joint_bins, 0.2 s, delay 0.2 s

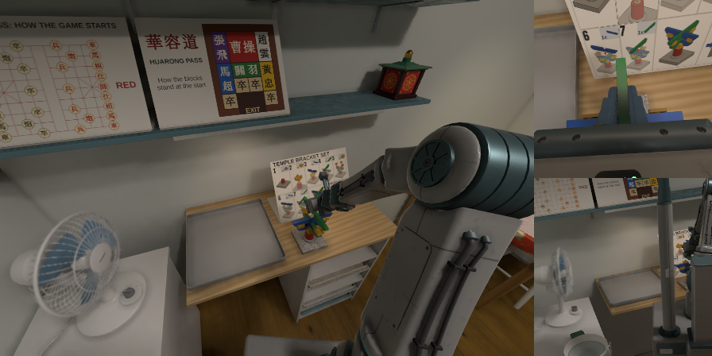R joints 31 20 29 127 -91 -8 -115, 577 10 186, 59 23 -77, 37 -93 0, 13. Torso joints 550. Base. Camera 10 154 746, 80 5 -60, 6 -100 0

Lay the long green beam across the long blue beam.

128 128 128 128 128 128 128 18 128 128 128 128
